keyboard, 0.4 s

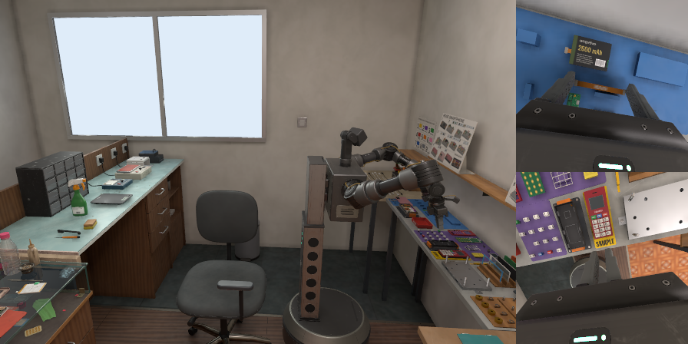R 899 741 1520, 25 97 -1, -7 1 -100, 13. L 1158 865 2042, 49 87 -4, -8 0 -100, 90. Base. Camera 1754, 0 29 96, 100 0 0

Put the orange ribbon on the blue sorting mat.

L> d3 f16 x6
